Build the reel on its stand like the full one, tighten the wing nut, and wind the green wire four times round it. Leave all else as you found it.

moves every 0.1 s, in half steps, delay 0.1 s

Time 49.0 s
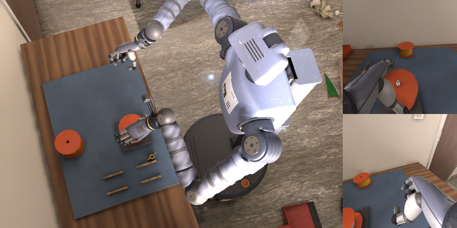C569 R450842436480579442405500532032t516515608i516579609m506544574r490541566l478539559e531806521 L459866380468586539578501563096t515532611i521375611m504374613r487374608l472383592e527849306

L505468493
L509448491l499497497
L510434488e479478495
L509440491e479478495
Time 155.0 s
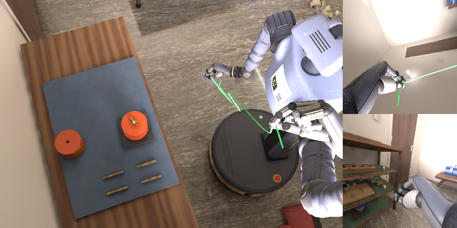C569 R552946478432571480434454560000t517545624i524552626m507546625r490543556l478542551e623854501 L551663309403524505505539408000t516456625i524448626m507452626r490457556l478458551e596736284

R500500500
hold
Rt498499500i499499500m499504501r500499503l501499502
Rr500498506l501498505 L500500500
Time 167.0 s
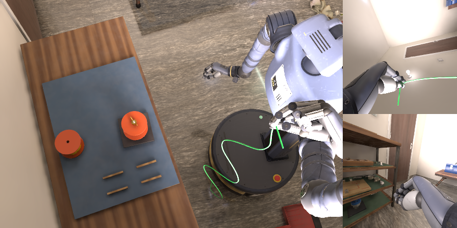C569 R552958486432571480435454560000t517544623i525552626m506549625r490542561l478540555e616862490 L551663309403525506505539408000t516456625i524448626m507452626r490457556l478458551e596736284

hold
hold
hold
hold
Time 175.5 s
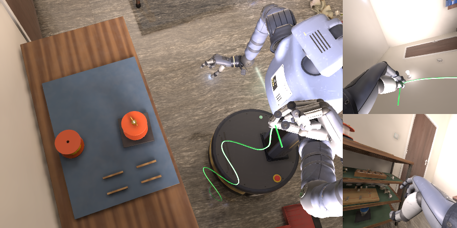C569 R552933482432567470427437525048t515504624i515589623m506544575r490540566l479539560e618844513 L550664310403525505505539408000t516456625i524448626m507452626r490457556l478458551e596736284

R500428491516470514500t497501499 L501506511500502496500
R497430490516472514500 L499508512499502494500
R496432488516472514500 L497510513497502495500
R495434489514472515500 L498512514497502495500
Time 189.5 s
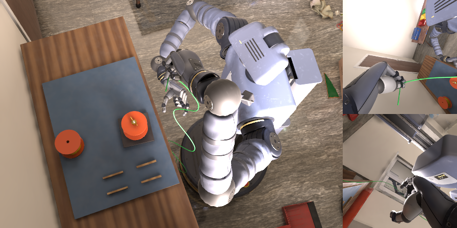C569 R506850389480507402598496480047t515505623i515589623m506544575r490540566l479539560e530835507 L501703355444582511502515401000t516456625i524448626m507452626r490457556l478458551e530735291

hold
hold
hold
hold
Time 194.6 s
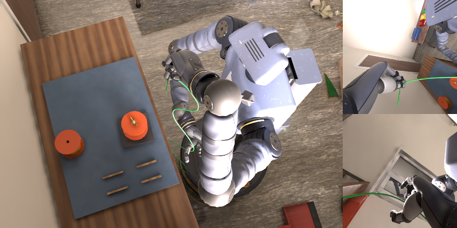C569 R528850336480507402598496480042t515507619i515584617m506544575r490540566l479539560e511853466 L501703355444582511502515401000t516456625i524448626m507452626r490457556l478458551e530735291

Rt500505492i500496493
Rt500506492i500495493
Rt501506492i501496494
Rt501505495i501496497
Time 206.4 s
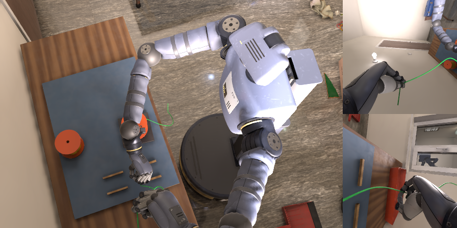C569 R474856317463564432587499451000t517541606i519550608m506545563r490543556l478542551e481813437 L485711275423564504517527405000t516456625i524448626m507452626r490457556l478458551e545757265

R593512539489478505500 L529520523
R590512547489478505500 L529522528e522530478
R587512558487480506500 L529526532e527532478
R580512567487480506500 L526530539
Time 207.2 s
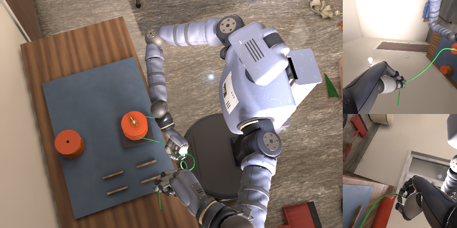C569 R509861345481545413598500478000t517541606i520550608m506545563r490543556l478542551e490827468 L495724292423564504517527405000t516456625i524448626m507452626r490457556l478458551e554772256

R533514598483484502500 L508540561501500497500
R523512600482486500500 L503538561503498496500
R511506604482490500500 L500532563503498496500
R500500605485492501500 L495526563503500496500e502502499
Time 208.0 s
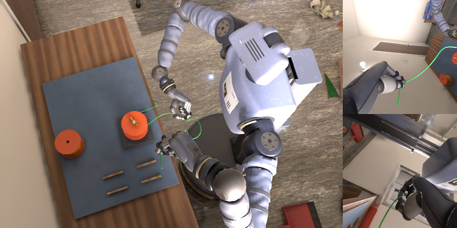C569 R511862389493523403600498492000t517541606i520550608m506545563r490543556l478542551e519828506 L494737319425566504520528406000t516456625i524448626m507452626r490457556l478458551e554775256

R440498586489504496500 L475518553
R430498579492506497500 L473516549
R422500568494510496500 L471514541502500499500
R415500558496512496500 L470514535502498499500
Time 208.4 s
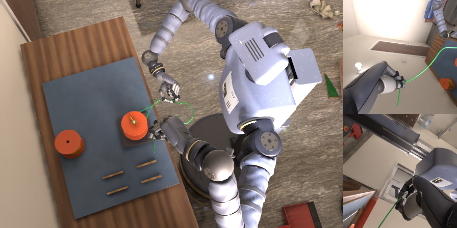C569 R496861407489517402599495488000t517541606i520550608m506545563r490543556l478542551e524823511 L488741330426567504521529407000t516456625i524448626m507452626r490457556l478458551e547774258

R408500548498514496500 L468512529
R405500538500516496500 L465508524
R402502524502518495500 L465506515502500499500
R400502514504520496500 L467504510
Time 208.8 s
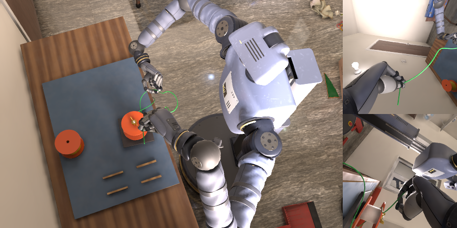C569 R475861416478517404597491476000t517541606i520550608m506545563r490543556l478542551e520824509 L481743336427568504522530407000t516456625i524448626m507452626r490457556l478458551e541774261

R400502500506522495500 L465502502e489498505
R401502489508524494500 L467500496
R402502477510526493500e458502465 L470496488
R405502467512526492500 L471496481
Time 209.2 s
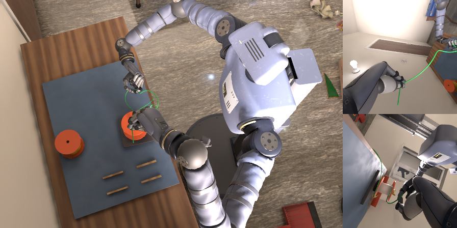C569 R452862414463523410591488459000t517541606i520550608m506545563r490543556l478542551e511826501 L473743335427568504522530407000t516456625i524448626m507452626r490457556l478458551e538773263

R410504453515528490500 L471494474498500501500
R415506442517530489500 L473490469
R424504433518530487500 L479486461499502503500
R432504422520528486500 L482486455
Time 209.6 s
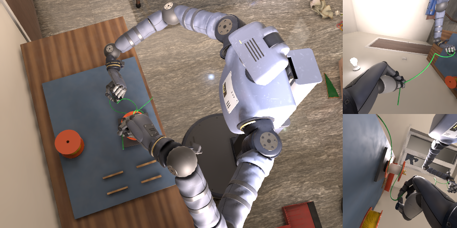C569 R432864403448537423579487440000t517541606i520550608m506545563r490543556l478542551e502826491 L467741328426567504521529407000t516456625i524448626m507452626r490457556l478458551e537774263

R443504412520526486500 L485484447499500503500
R455504404521526483500 L488484444
R467506398521522483500 L492492448
R477504395520516486500 L494502452
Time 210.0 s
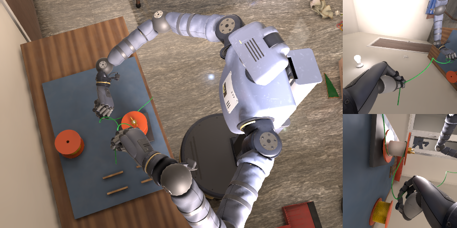C569 R421865383441554440565488425000t517541606i520550608m506545563r490543556l478542551e490822477 L464738317426567504521529407000t516456625i524448626m507452626r490457556l478458551e538775262

R488504394518510487500 L496510455
R499502394516504488500 L498516456501498497500
R508502394513500491500 L503516456
R513502395513496494500 L506514454
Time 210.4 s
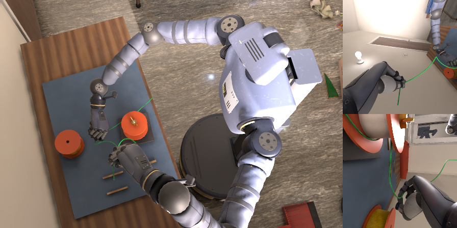C569 R420866360444566450561492421000t517541606i520550608m506545563r490543556l478542551e482815457 L464741307426567504522529407000t516456625i524448626m507452626r490457556l478458551e542778260

R523502397509492496500 L510512453
R528500408505490497500 L513510454502500499500
R519500444504494498500 L509506473e521500492
Le512496496
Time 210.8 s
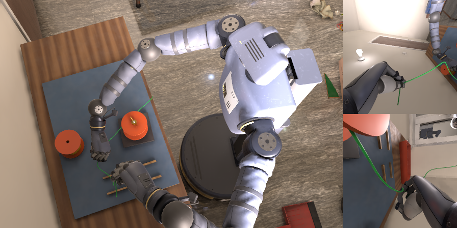C569 R424867341449570450565494424000t517541606i520550608m506545563r490543556l478542551e481813439 L466744297427568505522530407000t516456625i524448626m507452626r490457556l478458551e547780257

hold
hold
hold
hold
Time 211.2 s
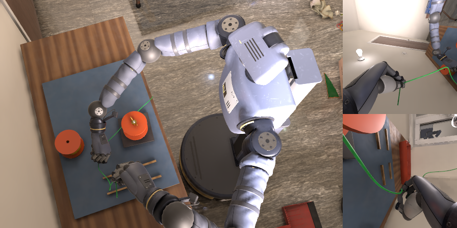C569 R424867341449570450565494424000t517541606i520550608m506545563r490543556l478542551e480814440 L465743298427568505522530407000t516456625i524448626m507452626r490457556l478458551e547780257

R503500496 L500502496
L498500496
hold
L501500502
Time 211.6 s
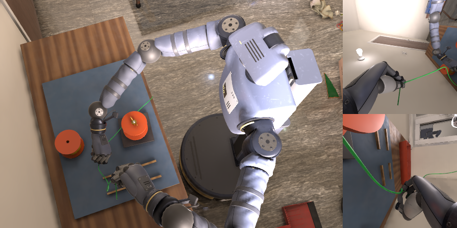C569 R424867341449570450565494424000t517541606i520550608m506545563r490543556l478542551e481814439 L465743297427568505522530407000t516456625i524448626m507452626r490457556l478458551e547780257

hold
hold
hold
hold
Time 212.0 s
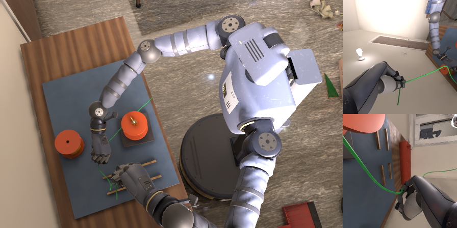C569 R424867341449570450565494424000t517541606i520550608m506545563r490543556l478542551e481814439 L466744297427568505522530407000t516456625i524448626m507452626r490457556l478458551e547780257

hold
hold
hold
hold
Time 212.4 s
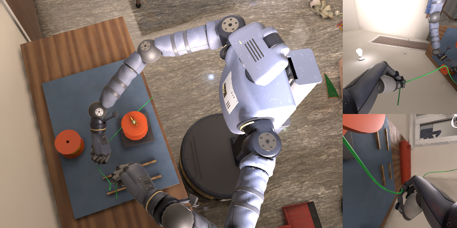C569 R424867341449570450565494424000t517541606i520550608m506545563r490543556l478542551e481814439 L465744297427568505522530407000t516456625i524448626m507452626r490457556l478458551e547780257

hold
hold
hold
hold
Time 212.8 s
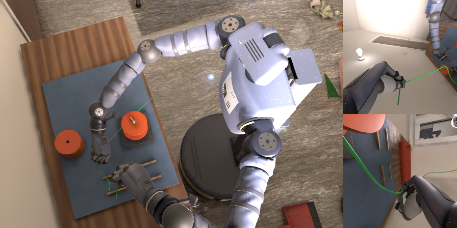C569 R424867341449570450565494424000t517541606i520550608m506545563r490543556l478542551e481814439 L465744297427568505522530407000t516456625i524448626m507452626r490457556l478458551e547780257

hold
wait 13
R523500462501494502500 L508502480
R548500425503488501500 L519506462499498498500
R567498415503484501500 L528510453
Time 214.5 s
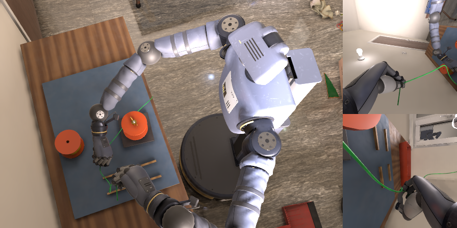C569 R429867333451571449569495427000t517541606i520550608m506545563r490543556l478542551e481813433 L467744294427568504523529407000t516456625i524448626m507452626r490457556l478458551e549780256

R575498427502484504500 L531510455502500499500
R583498441500484504500 L531508469502500499500
R590498456497482504500 L530510480
R597498470496480504500 L532512489501498497500
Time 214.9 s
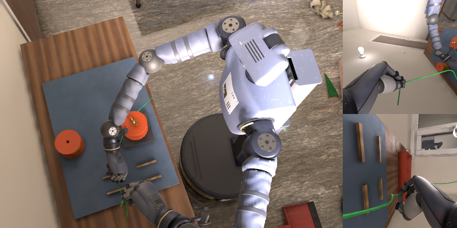C569 R448867319456569443577497437000t517541606i520550608m506545563r490543556l478542551e482813428 L474747286427568504523530408000t516456625i524448626m507452626r490457556l478458551e557783254

R601498479494480505500 L536516491
R603498491494480505500 L537516497
R604498507494480505500e493490530 L536514505502500499500
R600496522492480506500e493494535 L534508514
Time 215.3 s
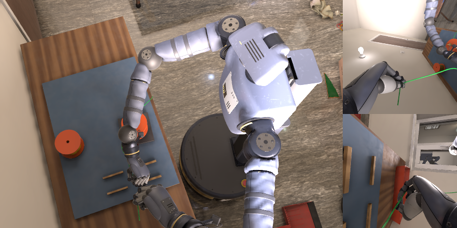C569 R471866316463565434586498450000t517541606i520550608m506545563r490543556l478542551e481812433 L482750285428569504524531408000t516456625i524448626m507452626r490457556l478458551e566785252

R596498533490480507500e495502545 L531506522
R596498544489480505500 L530506530499500498500
R589496554487478506500 L528510533501498497500
R582498562487478506500 L525512541
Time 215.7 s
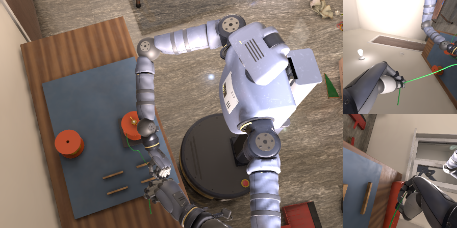C569 R492865325470557423593500463000t517541606i520550608m506545563r490543556l478542551e480813444 L489752291429570504525531408000t516456625i524448626m507452626r490457556l478458551e573785252

R575498570487480504500 L522514549502500499500
R566496579484482504500 L519516556502500499500
R559496587484482504500 L514518560
R549496594484484504500 L510518564501498497500
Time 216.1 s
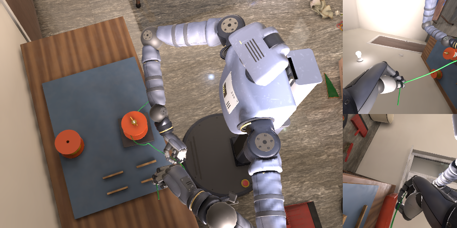C569 R508864342480547414597500477000t517541606i520550608m506545563r490543556l478542551e485820463 L493756302429570504526532409000t516456625i524449626m507452626r490457556l478458551e578785252

R539496597484484504500 L507520568503498496500
R529498599483486502500 L504520572
R517498601482488500500 L500520572502500499500
R504498603482490500500 L496520573502498499500e461496502
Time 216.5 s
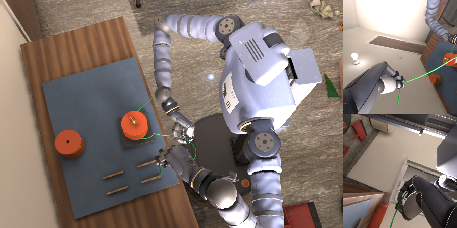C569 R515863364488535407599499487000t517541606i520550608m506545563r490543556l478542551e500828487 L494760318430571504528532410000t516456625i524449626m507452626r490457556l478458551e573785252

R493498604484492499500 L492518573504498498500e449492505
R482498603486494498500 L486516571e436490510
R468498598486496498500 L483516569501500497500e430488512
R455498594487500497500 L479516566
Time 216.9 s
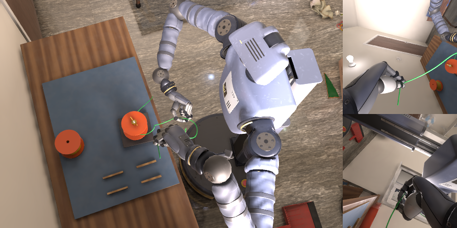C569 R512862386493524403600498492000t517541606i520550608m506545563r490543556l478542551e515825504 L491764334431573504529533410000t516456625i524449626m507452626r490457556l478458551e560783253

R446500589489504496500 L477512563502498499500
R435500581490506498500 L475510557
R426500572492508497500 L471510550
R417500563496510496500 L469508542
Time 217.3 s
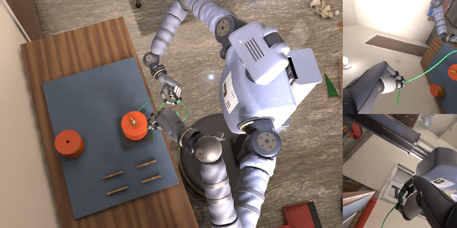C569 R498861405489517402599495488000t517541606i520550608m506545563r490543556l478542551e521820511 L486767347432573504530533411000t516456625i524449626m507452626r490457556l478458551e544781258

R412500552498512496500 L469506536
R407500542498514496500 L468506529
R404500532500516496500 L467504523
R400500518504520496500 L465502515502498499500
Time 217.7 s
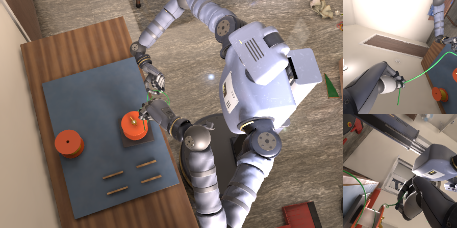C569 R477861415480516403597491478000t517541606i520550608m506545563r490543556l478542551e518821510 L478768354432573504530533411000t516456625i524449626m507452626r490457556l478458551e535780263

R400502505506522495500 L465500506
R399502494506524495500e463504471 L466500499500500500500
R401502484508526494500 L467500492
R404502472512526492500 L470498484
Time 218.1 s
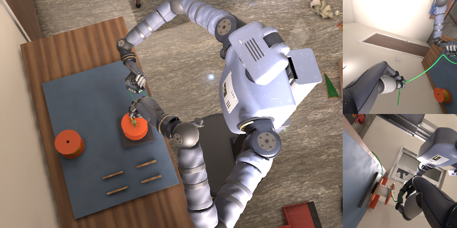C569 R454862415464522409592489461000t517541606i520550608m506545563r490543556l478542551e511822503 L471768354432573504531534411000t516456625i524449626m507452626r490457556l478458551e531781265

R408504458513526491500 L472496476
R413504447517528489500 L474494466
R420504437519530488500 L475492459499500503500
R430504425518530487500 L481490452499502503500
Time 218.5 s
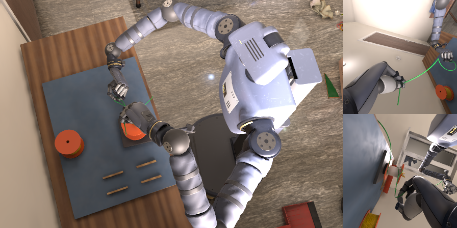C569 R434863404449536421581487442000t517541606i520550608m506545563r490543556l478542551e501823493 L465767347432573504531534411000t516456625i524448626m507452626r490457556l478458551e533783264

R439506417520528486500 L484490445
R449504407522526485500 L488488439498500501500e531502482
R459504400521524483500 L490490436
R474504397521518483500 L494504443
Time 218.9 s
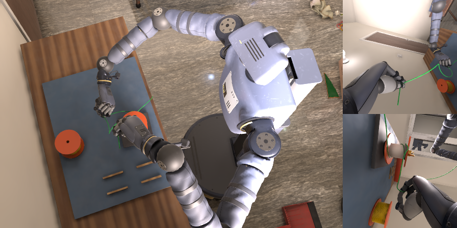C569 R422865385441553439566488426000t517541606i520550608m506545563r490543556l478542551e490819479 L461765334431572504530533411000t516456625i524448626m507452626r490457556l478458551e539784260

R483504403518512487500 L497518453502498499500
R490502440510506493500 L497516472
R497500481
L500500504499500498500
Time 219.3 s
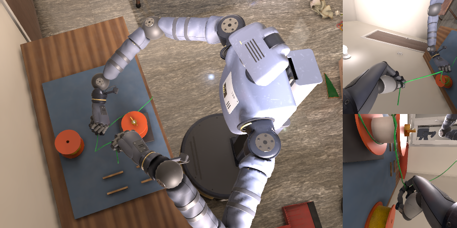C569 R419866371442561447561490422000t517541606i520550608m506545563r490543556l478542551e484815468 L461767327431573504531534411000t516456625i524448626m507452626r490457556l478458551e544787258

hold
hold
R501500497502500499500
hold
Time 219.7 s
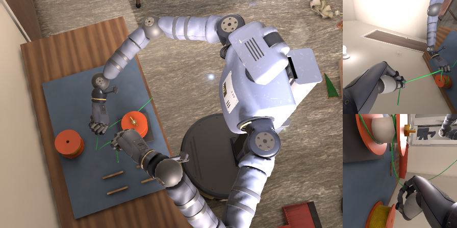C569 R419866372442562447561490422000t517541606i520550608m506545563r490543556l478542551e484815468 L461767328432573504531533411000t516456625i524448626m507452626r490457556l478458551e543787258

L501498502
hold
hold
L500500500
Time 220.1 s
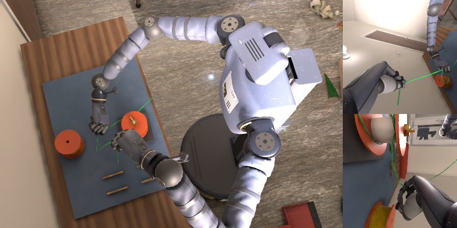C569 R419866372442562447561490422000t517541606i520550608m506545563r490543556l478542551e484814468 L461767328432573504531533411000t516456625i524448626m507452626r490457556l478458551e543786258

R500500500
hold
hold
hold
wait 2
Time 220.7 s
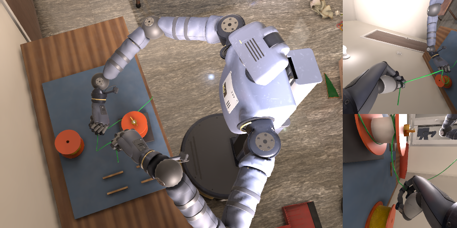C569 R419866372442562447561490422000t517541606i520550608m506545563r490543556l478542551e484814468 L461767328432573504531533411000t516456625i524448626m507452626r490457556l478458551e543786259

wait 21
R502502454504500496500 L501510479
R504502409512500492500 L503522456502498499500
R510502390512498492500 L507526441503498496500
R516500392511494495500 L509524437503498496500
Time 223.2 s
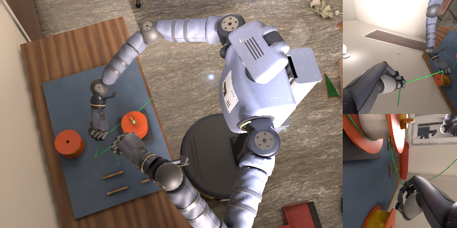C569 R420866359445566450561492421000t517541606i520550608m506545563r490543556l478542551e480812454 L461770322432574503532534411000t516456625i524448626m507452626r490457556l478458551e549789256

R525500398507490496500 L512518443
R535500404505490497500 L514516446
R548500412504488500500 L519514448501498497500
R558498415503486501500 L525514447
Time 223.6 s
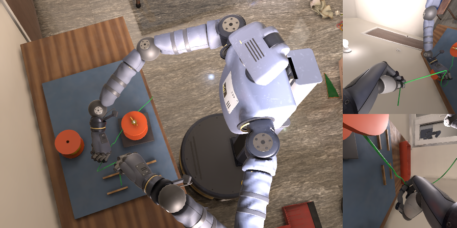C569 R426867337450571449567494426000t517541606i520550608m506545563r490543556l478542551e480810434 L464774309433574504533534412000t516456625i524449626m507452626r490457556l478458551e560791253

R569500423501486502500 L529512450
R579500434500484504500 L530512456502500499500
R587498450498484505500 L533512468
R592496461497482504500 L535514476501498497500
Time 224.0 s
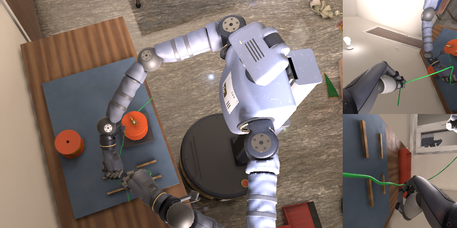C569 R443867321455570444576497435000t517541606i520550608m506545563r490543556l478542551e481810428 L470777299434575504534535413000t516456625i524449626m507452626r490457556l478458551e573789252

R598498474497482504500e495488503 L535516485
R602498485496480506500 L534518492501498497500
R603498500494480505500 L534516501
R602498512492480506500 L534512510
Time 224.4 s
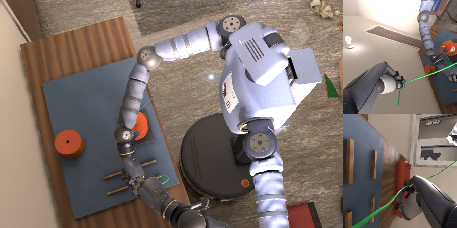C569 R465866316461566436584498446000t517541606i520550608m506545563r490543556l478542551e480808431 L478781296435576503536535414000t516456625i524449626m507452626r490457556l478458551e585786252

R599498525490480507500 L534508519
R596498537489480505500 L532506524502500499500
R593498548489480505500 L528508533
R586498556489480505500 L526512543502498499500e517500503
